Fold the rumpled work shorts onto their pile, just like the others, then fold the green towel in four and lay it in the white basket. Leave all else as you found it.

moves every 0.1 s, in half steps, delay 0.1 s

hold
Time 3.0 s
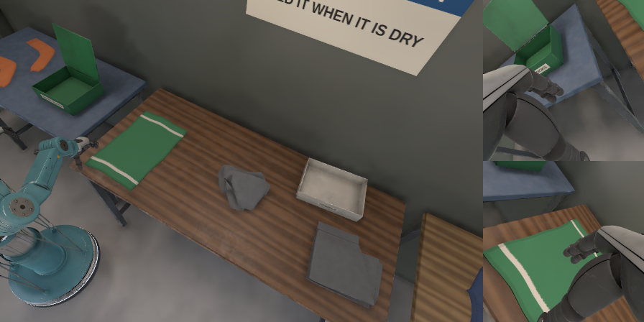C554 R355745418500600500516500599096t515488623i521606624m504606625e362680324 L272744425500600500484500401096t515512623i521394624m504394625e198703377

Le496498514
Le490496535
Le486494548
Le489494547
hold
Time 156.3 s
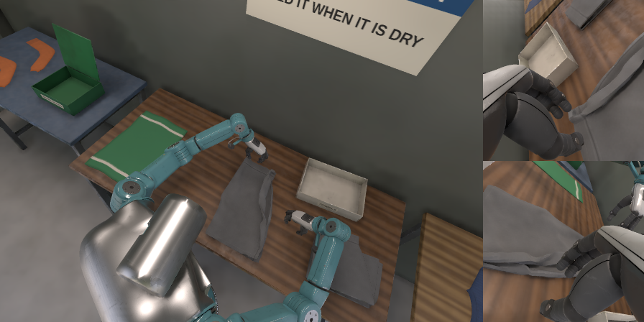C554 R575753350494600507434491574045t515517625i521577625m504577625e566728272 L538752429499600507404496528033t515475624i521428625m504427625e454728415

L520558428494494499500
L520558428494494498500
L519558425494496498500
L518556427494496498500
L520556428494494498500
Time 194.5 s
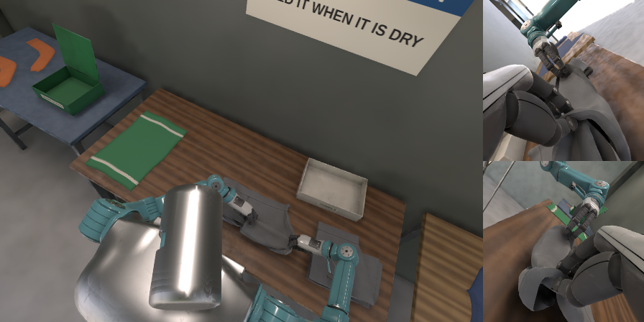C554 R576768334467593519420463547000t516547621i521557625m504553624e583727255 L531766361534593483417538541000t518455622i522442626m504443626e431738355

R482540492
R481540494
R483538495t504528484i498474487
R491524496t502519490i499480491m501494497
Rt500502499i499492497m501501500
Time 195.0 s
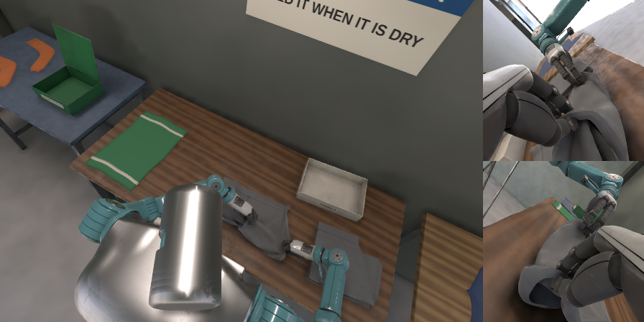C554 R572778333467593519420462547000t517547621i522557625m504553624e579731253 L531766361534593483417538541000t518455622i522442626m504443626e431738355

Rt498489503i498501500m500506502
Rt497487503i493504500m500507502
Rt498486503m500507501
R500500500t499493501m500503500
Rt500498500
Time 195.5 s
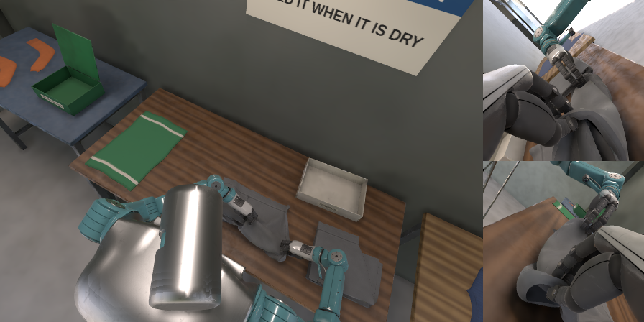C554 R572778332467593519420463547011t515533624i521559625m504560625e578731253 L531766361534593483417538541000t518455622i522442626m504443626e431738355

Rt501498500i500503500m500502500
R500498500t501496500i500505500m500504500
R500496500t500498500i500503500m500503500e506494496
R500496500t500493500i500507500m500507500
R500494500t500498500i500503500m500503500
R500492500t500493500i500508500m500507500
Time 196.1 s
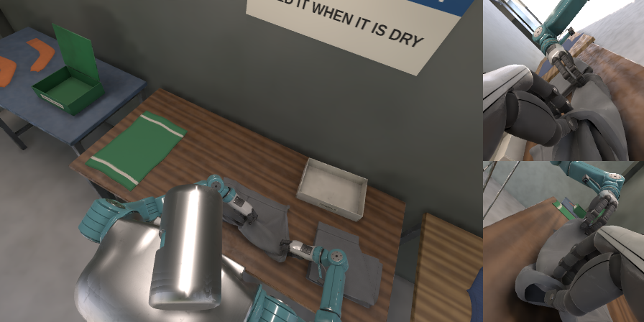C554 R572778332468593519420463547023t515528624i521566625m504566625e579730253 L531766361534593483417538541000t518455622i522442626m504443626e431738355

R500490500t500495500
R500488500
R500484500500502500500i500501500
R506464501499512497500t500496500i500503500m500503500
R514444502496524494500t500497500
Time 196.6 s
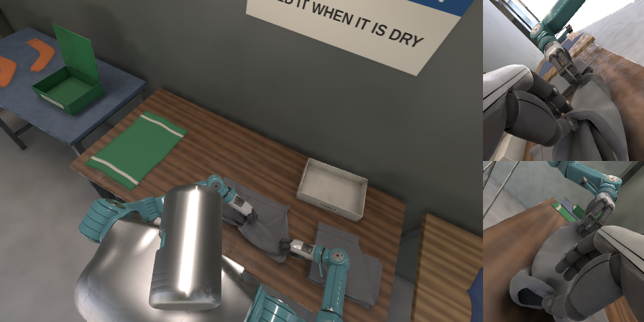C554 R572775332468593519420463547034t515522624i521572625m504571625e580730252 L531766361534593483417538541000t518455622i522442626m504443626e431738355

R520434500495530491500
R518438503494532493500t500498500i500502500m500502500
R511462520492532494500t500494500i500505500m500505500
R501486538491532496500m500505500
R497498547491534496500
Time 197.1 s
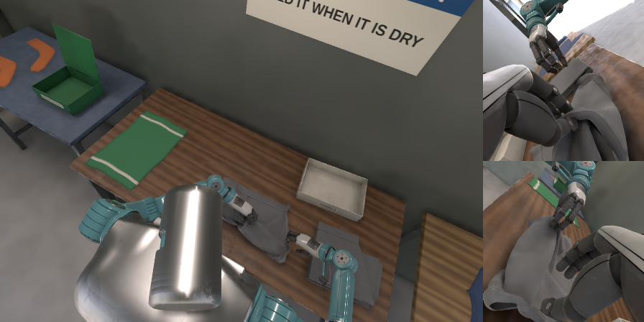C554 R576761334479596520433471568042t515518624i521576625m504576625e583725244 L531766361534593483417538541000t518455622i522442626m504443626e431738355

R499498548491534496500
R499498548491534496500
R497500547491534496500
R497500547491534496500
R497500547491534496500
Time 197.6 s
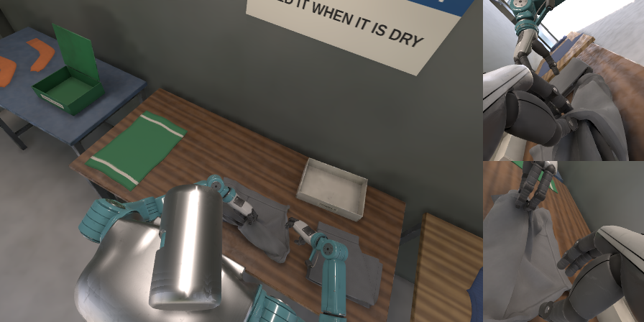C554 R576761346488598516456480588050t515514624i521579625m504579625e582727249 L531766361534593483417538541000t518455622i522442626m504443626e431738355

R499500548491534496500
R499498548492534494500
R499498549492534494500
R497498549491534496500
R499500548491534496500
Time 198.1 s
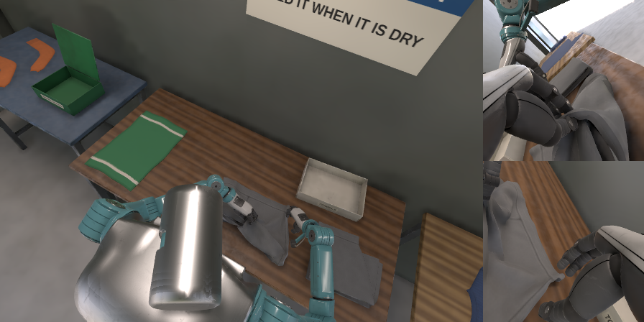C554 R576761359496599510484489598050t515514624i521579625m504579625e578731261 L531766361534593483417538541000t518455622i522442626m504443626e431738355

R499502548491534496500
R502510546493532497500
R504520547496530498500
R506528546496528500500
R508528547496526500500
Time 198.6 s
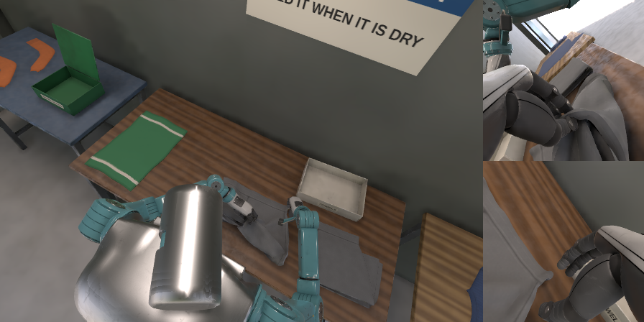C554 R576763371500600503514497599050t515514624i521579625m504579625e572735276 L531766361534593483417538541000t518455622i522442626m504443626e431738355

R506528546496526500500
R505526544498524499500
R503516528498516499500
hold
hold
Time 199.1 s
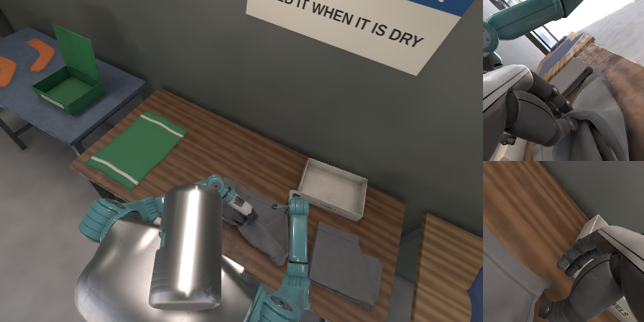C554 R578770382500600500534500594050t515514624i521579625m504579625e565735288 L531766361534593483417538541000t518455622i522442626m504443626e431738355

hold
hold
R501518509500504500500
R501536518500508500500
R499544523500510500500
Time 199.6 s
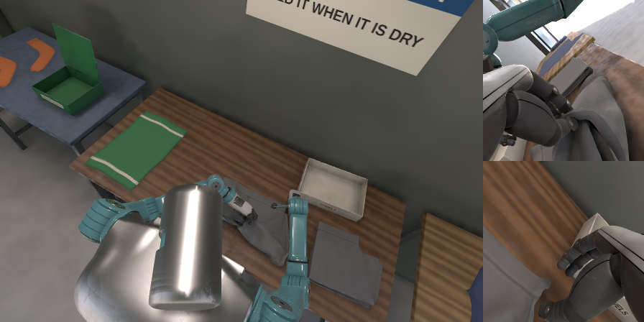C554 R578772383500600499536501593050t515514624i521579625m504579625e564735289 L531766361534593483417538541000t518455622i522442626m504443626e431738355

R499542523500510500500e490496519
R501542524501510498500e498490521
R501542522503508499500
R501538513
R500532504500502500500
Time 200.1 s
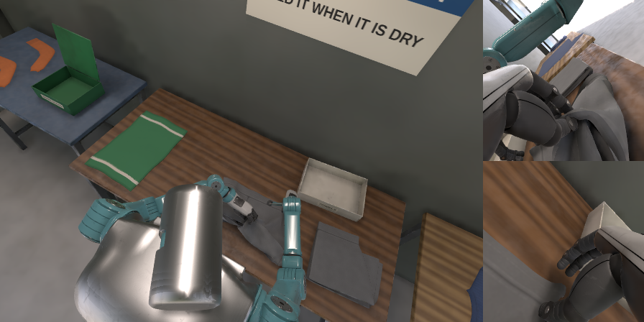C554 R578782388500600500543500590050t515514624i521579625m504579625e562733294 L531766361534593483417538541000t518455622i522442626m504443626e431738355

R500530500
R500528500
R500518500
R500506500
hold
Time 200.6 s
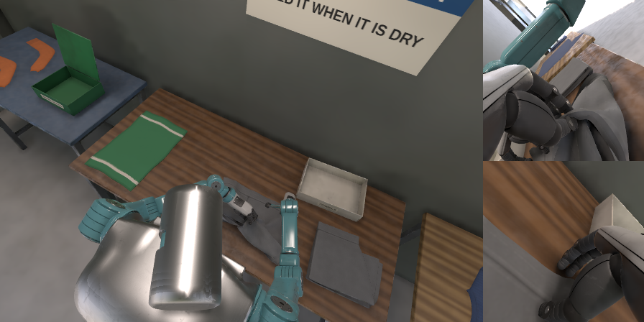C554 R578790389500600500544500590050t515514624i521579625m504579625e560733295 L531766361534593483417538541000t518455622i522442626m504443626e431738355

hold
Rt500504500i500499500m500499500
Rt501511499i500494500m500497500
R500502500t500505500i500495500m500495500
Rt501511498i500493499m500496499
Rt500498500i500499500m500498500
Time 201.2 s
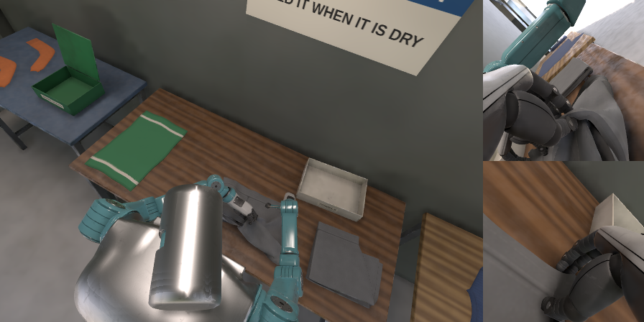C554 R578790389500600500544500590039t515521624i521574625m504576625e560734295 L531766361534593483417538541000t518455622i522442626m504443626e431738355

Rt500505500i500496500m500498500
Rt501513497i500491498m500495499
Rt502527492i500482496m500491498
Rt504535486i499477492m500487496
Rt502525490i499483495m500489497
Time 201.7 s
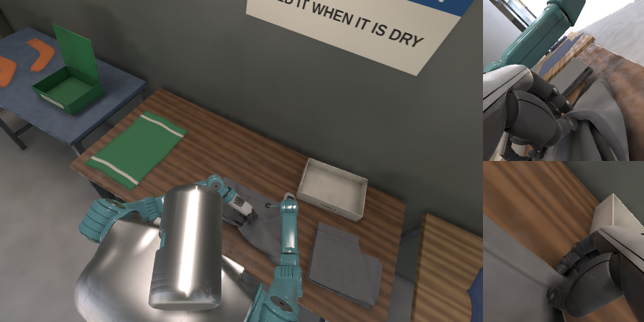C554 R578790389500600500544500590010t517539620i521561622m504568624e560734295 L531766361534593483417538541000t518455622i522442626m504443626e431738355

Ri499488496m500491498
Rt501509497i500490497m500496500
Rt501509497i500488497m500497501
Rt501506499i500490498
R500502500t501508497i500488496m500497500
Rt500506499i500490497m500498500
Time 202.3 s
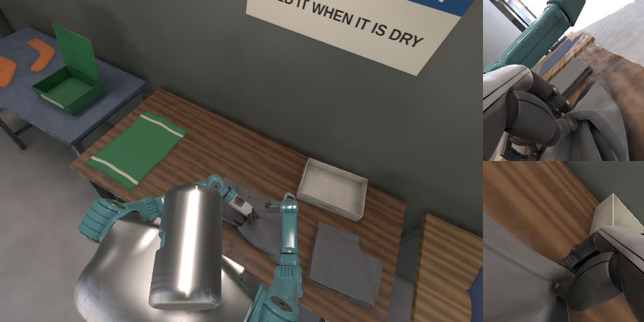C554 R578790389500600500544500590000t517546619i520558624m504558623e560734295 L531766361534593483417538541000t518455622i522442626m504443626e431738355

Rt501512495i500486495m500496499
hold
Rt502521489i499479491m501493498
Rt503524487i499477489m501492497
hold
Rt503525486i499476489m500492497
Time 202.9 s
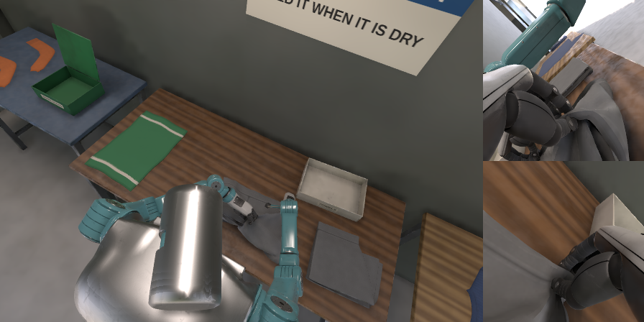C554 R578790389500600500544500590000t517547620i519558624m505555623e560733295 L531766361534593483417538541000t518455622i522442626m504443626e431738355

R501502498
hold
Rt503526485i498475488m501492496
hold
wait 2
R512494492503500499500 L508498497
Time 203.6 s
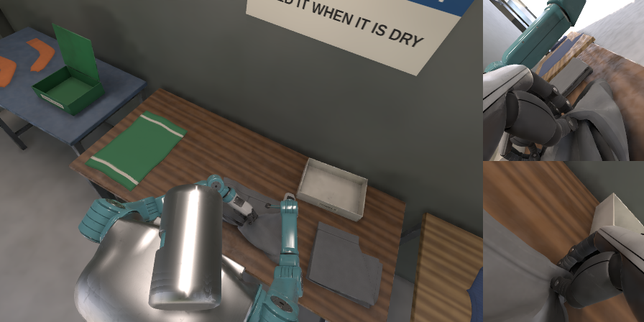C554 R578790389500600500544500590000t518547620i522558625m505553623e560734295 L531766361534593483417538541000t518455622i522442626m504443626e431738355

R524486484 L515494491
R530482480504500500500 L521492487
R529482482504500500500 L521494487e512494507
R530484480503500497500 L519494491e510492513
R530484480503500497500 L517494492e510492513
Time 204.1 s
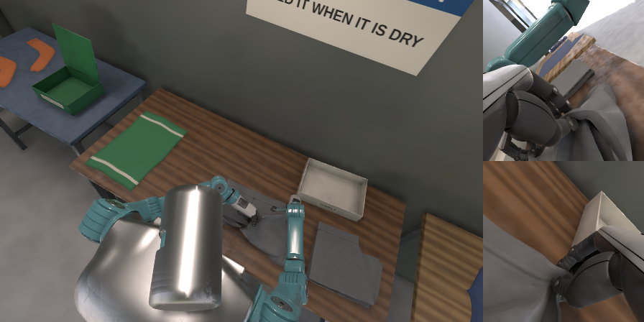C554 R585786384502600503544497590000t518547620i522558625m505553623e564734289 L535764358534593483417538541000t518455622i522442626m504443626e434737356

R530484480 L517494490
R530484480503500499500 L520494489
R528482481503500497500 L520492489
R528482481505500498500 L520492489
R530482480 L520494489
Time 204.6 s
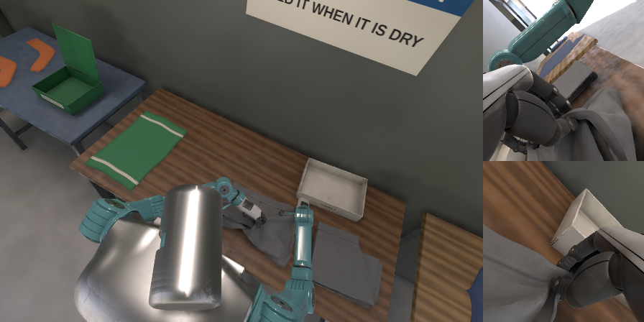C554 R592782380503600506544494590000t518547620i522558625m505553623e568734284 L540763356534593483417538541000t518455622i522442626m504443626e437737357

R528486481503500499500 L517494490
R518490488 L511496494
hold
hold
hold
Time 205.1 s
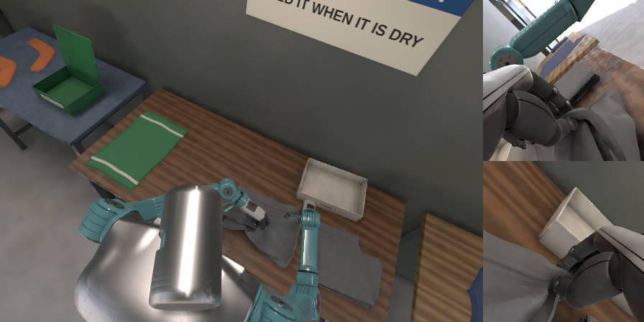C554 R597779377504600507544492589000t518547620i522558625m505553623e571734280 L543762354534593483417538541000t518455622i522442626m504443626e440736356

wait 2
L498502499
L491520492
L481538483
L474546478
L474546478
L476548479
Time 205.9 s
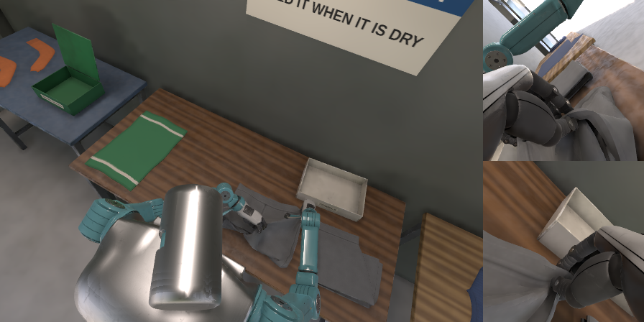C554 R597779377504600507544492589000t518547620i522558625m505553623e571734280 L540768351534593483417538541000t518455622i522442626m504443626e436738353

L477548482t503470483
L483530488t501478489i497521491m501510495
L493510495t499496498i498509496m501503497
Ri497475488 Lt498509502i501500499m501498499
Lt500511503i504499500m501497500
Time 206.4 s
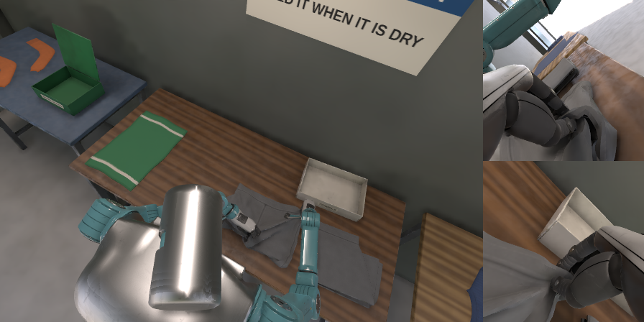C554 R596779377504600507544492589000t518547621i522558625m505553623e571734280 L535777348534592483417538541000t515456622i516441626m504443626e432741349

L500500500t499510502i503498500m500498500
Rt502527485m500492496 Lt500508501i501497500m500497500
L500498500t500507500i501494500m500495500
L500496500t500502500i500498500m500498500
Rt502527484i497474487 L500496500t500505500i500493500m500494500
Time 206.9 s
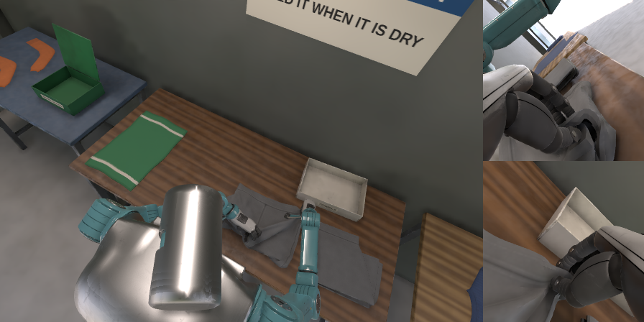C554 R597779377504600507544492589000t519547621i523558625m505553623e571734280 L535777348534593483417538541016t515469625i522439625m504438625e432741349

L499494502t500502500i499498500m500498500
L500492500t500507500i500492500m500492500
Ri498473487m500491496 L500492500t500506500i500494500
L500490500
L499482502502498501500t500501500i500499500m500499500
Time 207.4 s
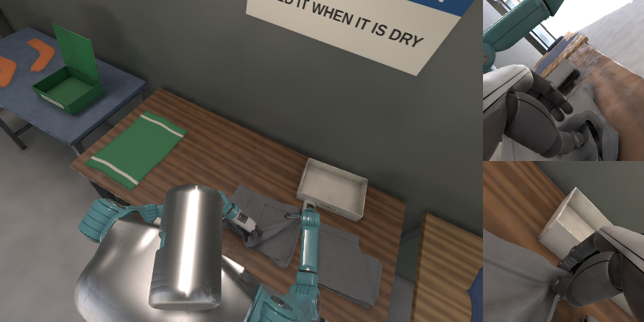C554 R597779377504600507544492589000t518547621i521558625m505553623e571734280 L535775348534593483417538541030t515475625i521430625m504430625e432741350

Rt502528484 L491462511503488503500t500504500i500497500m500497500
Rm500491495 L481444520503476508500m500497500
R500500500 L474436526502470510500
Ri498473487 L476438527502468510500i500498500m500498500
L482462536501468509500t500506500i500494500m500495500
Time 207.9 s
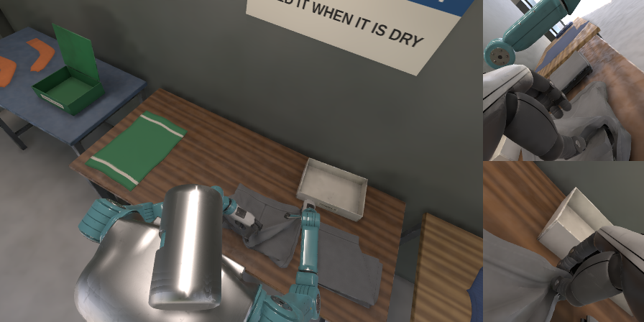C554 R597780377504600507544492589000t518547621i521558626m504553624e571734280 L532765351532594490410533529039t515480624i521426625m504426625e427741351

Rt503529483 L491488546498466510500i500495500m500495500
Ri498472486 L493502551498466510500
L494504550498466510500
L493504551500466511500
L493502551500466511500
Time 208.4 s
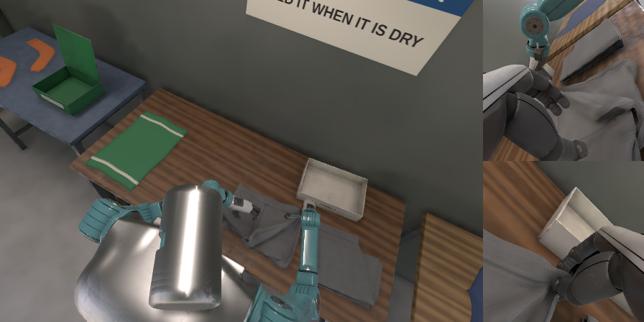C554 R597780377504600507544492589000t518547622i521558626m504553624e571734280 L528760363525597497403525500050t514486624i521421625m504421625e427741350

L493502551498466510500e514498504
L495504552498466510500e511492515
L495504552500466511500e514490517
L493502551499466513500e516490520
L493502551498466510500e514486523
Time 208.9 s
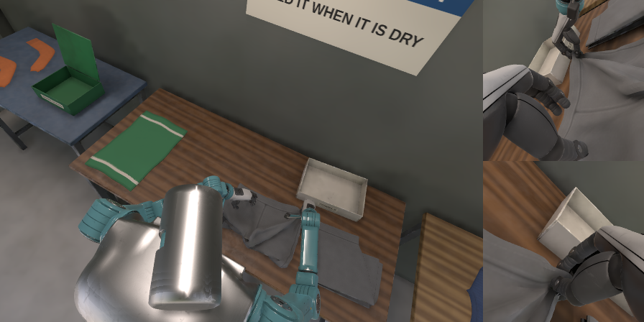C554 R597780377504600507544492589000t518547622i521558626m504553624e571734280 L526761377516599502406515470050t514486624i521421625m504421625e430740352

L495502552498466510500e513482530
L492504553500466511500e515480530
L495506552500466511500e520484524
L500516552497468507500e520482524
L505528554496468505500e523484518
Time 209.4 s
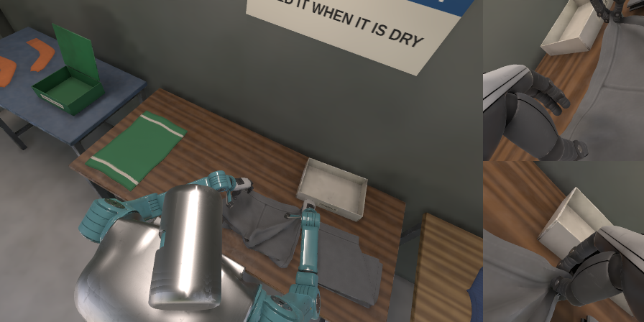C554 R597780377504600507544492589000t518547622i521558626m504553624e571734280 L524763392504600503420505440050t514486624i521421625m504421625e435735360

L506534557498466504500e528488510
L509536556498466504500
L510536554497466503500
L507534551497470503500
L504520532499480502500
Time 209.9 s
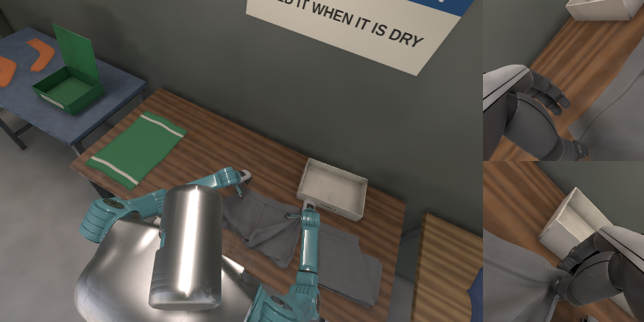C554 R597780377504600507544492589000t518547622i521558626m504553624e571734280 L526772407500600500442500419050t514486624i521421625m504421625e444732361

L502506512
hold
L501500498
hold
L503510503
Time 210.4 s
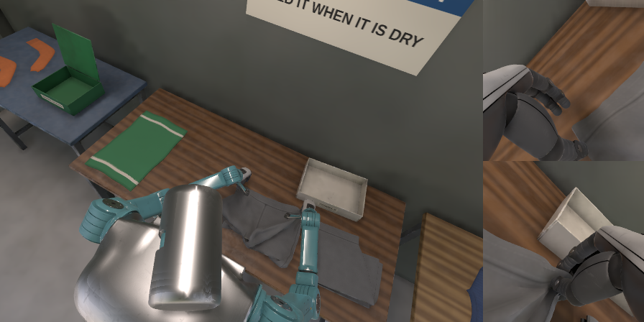C554 R597780377504600507544492589000t518547622i521558626m504553624e571734280 L526773409500600500447500415050t514486624i521421625m504421625e446732361

L505528509500498500500
L508542512500496500500
L510548513500494500500
L508544512
L504538506
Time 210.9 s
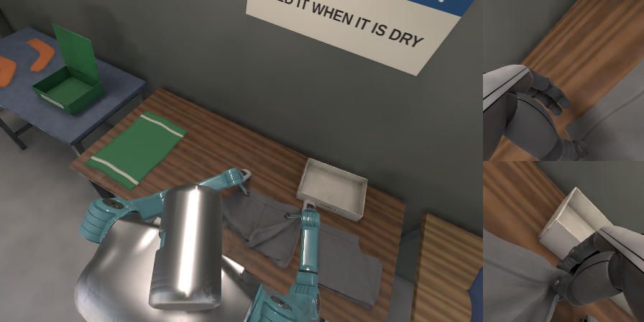C554 R597780377504600507544492589000t518547622i521558626m504553624e571734280 L527781412499600499449499414050t514486624i521421625m504421625e449731360

L499532502
L499530497
L501524498
Lt501500500
L499504502
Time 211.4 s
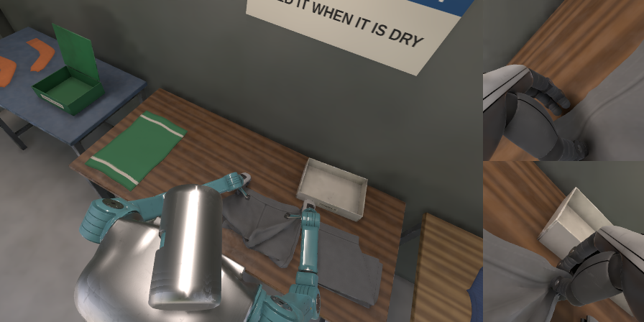C554 R597780377504600507544492589000t518547622i521558626m504553624e571734280 L528789412500600500449499414050t514486624i521421625m504421625e451731359

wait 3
Lt500497500i500501500m500501500
Lt501488498i499507499m500504499
Lt500497500i500501500m500501500
Lt501487498i500508499m500505499
Lt502476494i500516497m500510498
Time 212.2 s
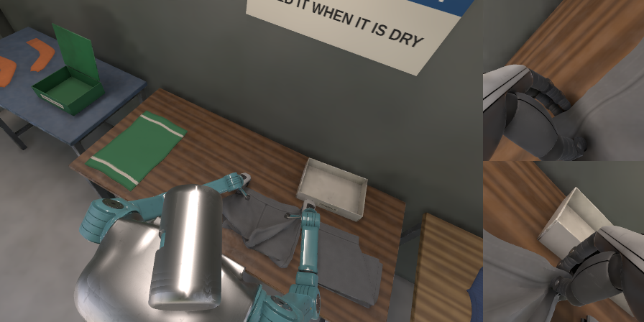C554 R597780377504600507544492589000t518547622i521558626m504553624e571734280 L528790412500600499450499414041t516480624i521425625m504423625e451731359

Lt503466489i499523494m500513497
Lt503470489i499521494m500513497
Lt501486495i499511497
Lt500497500i500505500m500504500
Lt499502502i500502501m500501502
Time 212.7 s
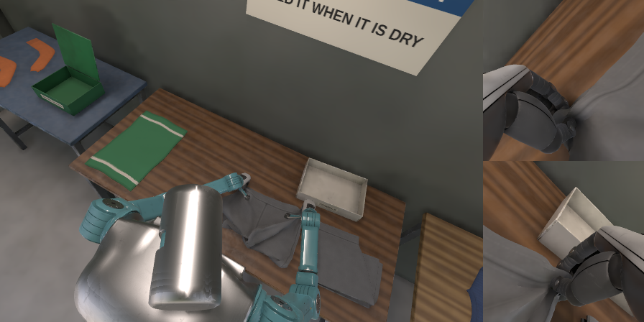C554 R597780377504600507544492589000t518547622i521558626m504553624e571734280 L528790412500600500450500414001t517456618i520441622m504438622e451731359

L500502500t499503502m500499502
Lt499507503i500498501m500498502
Lt499512504i501493502m500496502
Lt499513503i501492502m500495501
Lt499512503
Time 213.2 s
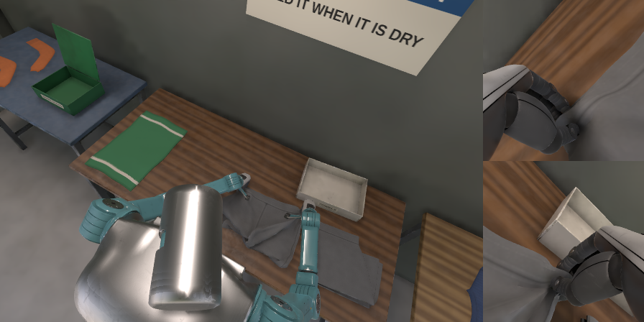C554 R597780377504600507544492589000t518547622i521558626m504553624e571734280 L528790412500600500450500414013t516465623i521438624m504436625e451731358

Lt499510502
Lt500508501
Li500499500
Lt500498500
Lt501487498i499505499m500502500
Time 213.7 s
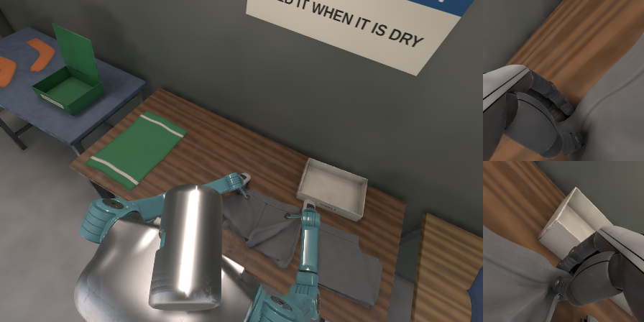C554 R597780377504600507544492589000t518547622i521558626m504553624e571734280 L528790412500600500450500414027t515475624i521434625m504433625e451731359

Lt502474492i499514496m500507498
Lt504464485i499522492m500511496
Lt504468484i499520491m500511495
Lt503477488i499517493m500508497
Lt503476487i500519492m500506498
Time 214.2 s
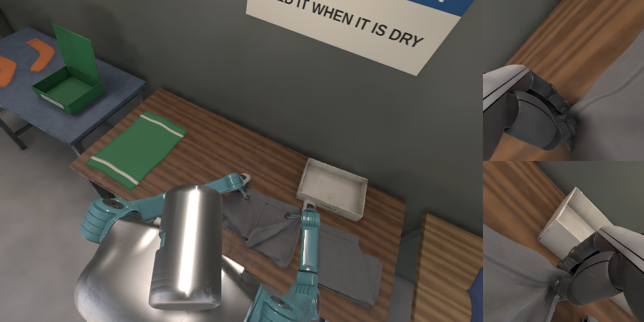C554 R597780377504600507544492589000t518547622i521558626m504553624e571734280 L528790412500600500450499414000t516456620i520441623m504442622e451731358

Li501520492m501506498
Lt503475487i500521491m501507498
Lt502475486i495521491
Lm500507498
L500502500t502476487i490516493m500508497
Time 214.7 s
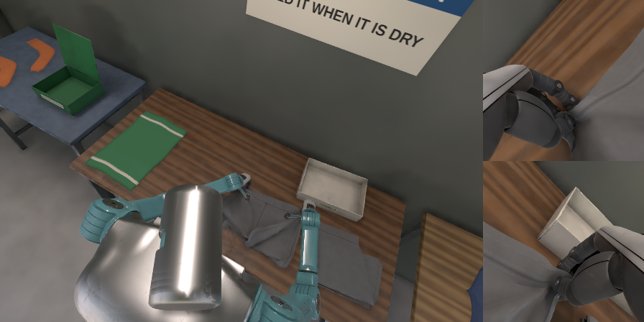C554 R597780377504600507544492589000t518547622i521558626m504553624e571734280 L528790412500600500450500414000t518452619i530445623m504444622e451731358

Li490517493
Li491518492
Lt505475486i494522490m501509497
Lm501509496
Li495523489m501510496
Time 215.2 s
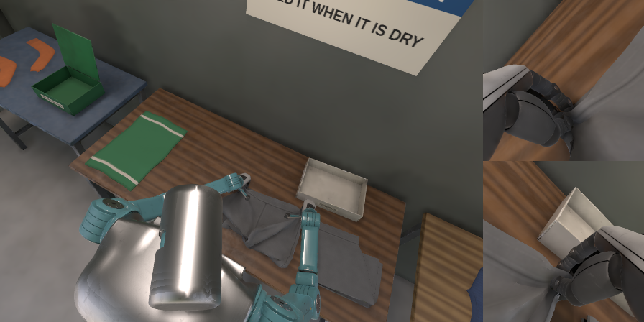C554 R597780377504600507544492589000t518547622i521558626m504553624e571734280 L528790412500600500449500414000t514451620i523443625m504444624e451731358

Lt507474485i497524488
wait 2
R494486498 L494478498503500499500i497525488
R490472493503500499500 L491456496505500498500m502511495
R488462493 L489444495506500496500
R488464493 L489442495t507474484
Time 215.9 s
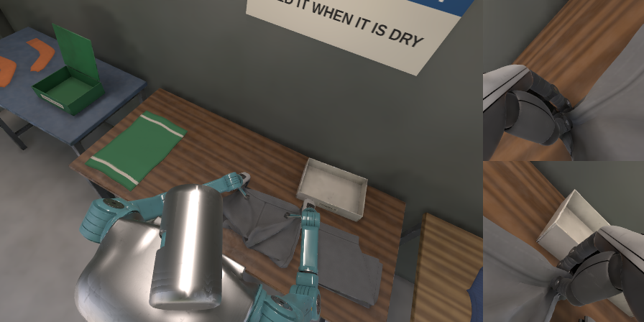C554 R596777377504600508544491589000t518547622i521558626m504553624e571734279 L527786412501600502449502414000t513451620i523443625m503444624e448732358

R487464495 L489444495503500497500
R487466495 L489444495505500498500
R488464493 L487444495505500498500e480500511
R488464493 L489444495505500498500e481496514
R487464495503500499500 L488444497505500498500e481492520
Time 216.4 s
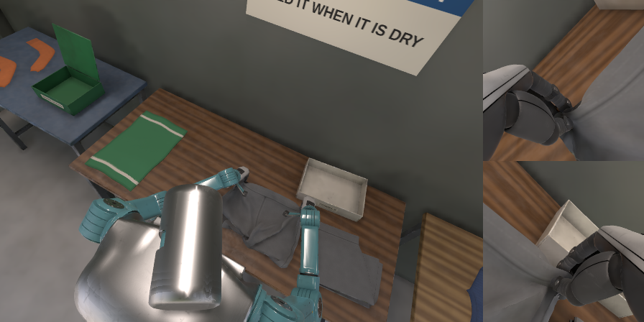C554 R592767375504600509544491589000t518547622i521558626m504553624e572734278 L524771411503600506450507414000t513451620i523443625m504444624e442734359

R487466495 L491448496503500497500e481486524
R492480494 L493466497e487488521
hold
hold
hold
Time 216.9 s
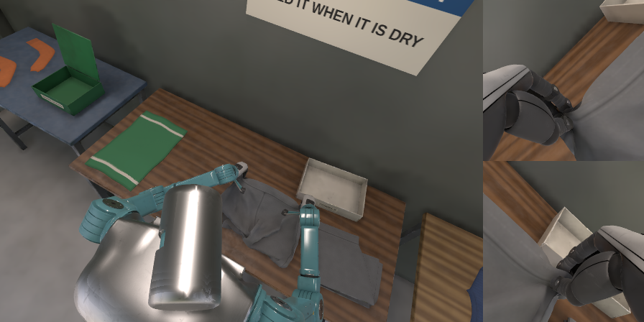C554 R590761373505599510544489589000t518547622i521558626m504553624e573734277 L522761410505599509450510414000t513451620i523443625m504444624e438731364

R500498500
hold
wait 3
R491470496503500497500 L490470498505500498500
R483442493508500497500 L478442495509500495500
R479428489509500495500e511492494 L470428494509498493500
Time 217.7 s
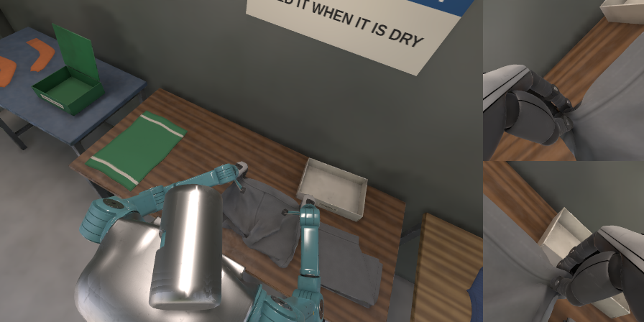C554 R589759373505599510544488589000t518547622i521558626m504553624e573734276 L521759410506599510450511414000t513451620i523443625m504444624e438731364

R479428489509500495500 L471428492509500495500
R479428489509500495500 L473428493509500495500
R479430489510500496500 L475430493509500495500
R478430491509500495500 L472430495510500496500
R478430491509500495500 L472428495510500496500
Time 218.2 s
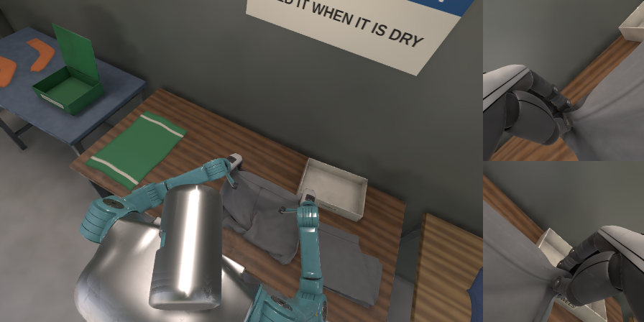C554 R584740371510598519543478588000t518547622i521558626m504553624e575732276 L514740408511598518451521416000t513451620i523443625m504444624e432730366

R476430494510500496500 L471430496509500495500e487484521
R476432496510500496500 L472432499509500495500e486484522
R475434498510500496500 L471434501511500494500e488484519
R474434500511500494500 L471434501511498494500e488484517
R474434500511500494500 L470434500509498493500
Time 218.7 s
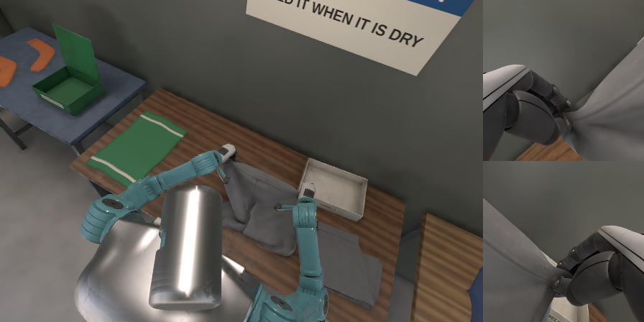C554 R577720370514595529542467585000t518547621i521558626m504553624e576730282 L506720408517594528452533419000t513451620i523443625m504444624e428726372

R474434500509500493500 L470434500509500493500
R474434500509500493500 L471434501510500496500
R472434499511500494500m501490495 L471434503510500496500
R473434497510500496500 L469434502511500494500
R475438498510500496500 L471438501511500494500
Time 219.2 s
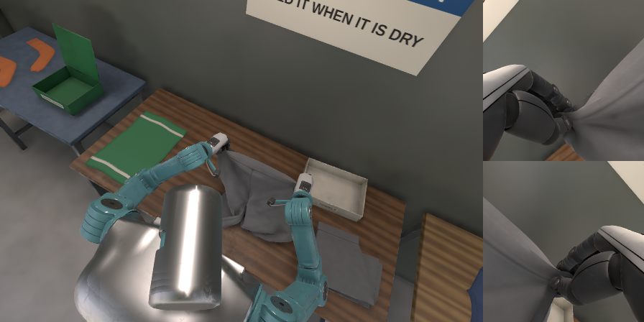C554 R571704370519591538540458581000t518548621i521557626m504553624e576726290 L500704408521591536454542422000t513451620i523443625m504443624e426722375

R485460500 L482460501
hold
L500498500
hold
hold
